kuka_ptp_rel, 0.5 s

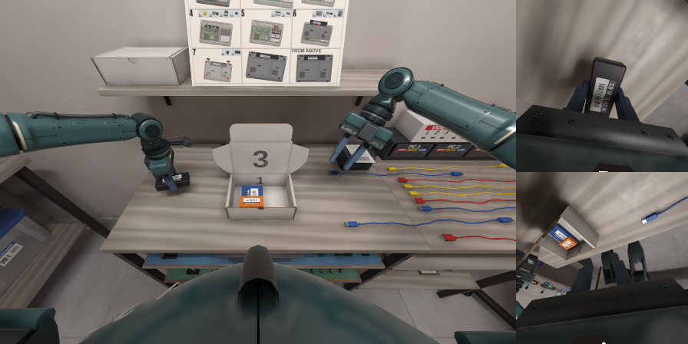R joints 84 50 -78 82 116 -97 57, 472 -230 1000, -28 42 -86, -42 -86 -28, 34. L joints 101 47 -121 88 99 -68 -36, 505 290 879, -1 0 -100, -96 -28 1, 46. Torso joints 389. Base. Head 0 45. Camera 111 0 1319, 71 0 -71, 0 -100 0

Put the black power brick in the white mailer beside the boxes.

R: PTP_REL {A1 -1.68, A2 -1.18, A3 -0.18, A4 -8.54, A5 9.81, A6 0.10, A7 2.37}
L: PTP_REL {A1 4.28, A2 -1.98, A3 -2.27, A4 6.34, A5 1.21, A6 0.32, A7 26.89}
L: GRIP(38.9)
SET_torso({t1 -1.0})
